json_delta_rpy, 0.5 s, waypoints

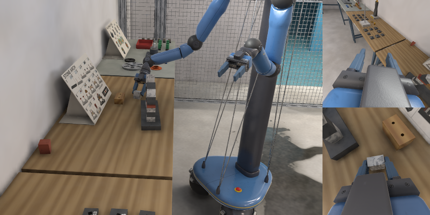R 604 -311 30, 54 47 -70, 66 -75 0, 48. L 511 391 366, 86 35 -37, 38 -93 0, 62. Base. Camera 1339 1346 796, -43 -79 -43, -88 46 3

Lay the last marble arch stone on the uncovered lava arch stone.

{"right": {"position": {"x": 1.1, "y": 1.3, "z": -0.3}, "rotation": {"roll": -0.1, "pitch": 0.0, "yaw": -0.1}, "grip": 0.32}, "left": {"position": {"x": 0.0, "y": -0.2, "z": 0.0}}, "base": {"forward": 0.1, "left": 0.1, "turn_left": 0.0}}
